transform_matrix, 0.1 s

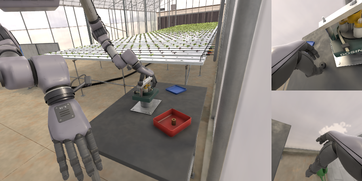R 623 -6 134, 0 0 -100, 100 0 0, 96, tips 15 -12 123, 26 105 124, 5 106 125, -16 106 122, -40 102 103. L 262 473 54, 0 0 -100, -67 -74 0, 35, tips 15 -22 124, 23 -71 125, 5 -72 125, -11 -40 66, -27 -37 60. Camera 928 -34 412, -77 48 -41, 56 83 -8
right matrix: 0.000 1.000 0.000 0.623 1.000 0.000 -0.001 -0.006 -0.001 0.000 -1.000 0.134; gripper: 0.096; thumb: 0.015 -0.012 0.123; index: 0.026 0.105 0.124; middle: 0.005 0.106 0.125; ring: -0.016 0.106 0.122; little: -0.040 0.102 0.103
left matrix: 0.741 -0.671 -0.004 0.262 -0.671 -0.741 0.001 0.473 -0.003 0.002 -1.000 0.054; gripper: 0.035; thumb: 0.015 -0.022 0.124; index: 0.023 -0.071 0.125; middle: 0.005 -0.072 0.125; ring: -0.011 -0.040 0.066; little: -0.027 -0.037 0.060

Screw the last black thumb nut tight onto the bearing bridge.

right matrix: 0.000 1.000 0.000 0.623 1.000 0.000 0.000 -0.006 0.000 0.000 -1.000 0.134
left matrix: 0.741 -0.671 -0.003 0.262 -0.671 -0.741 0.001 0.473 -0.003 0.001 -1.000 0.053; ring: -0.012 -0.041 0.065; little: -0.027 -0.037 0.059
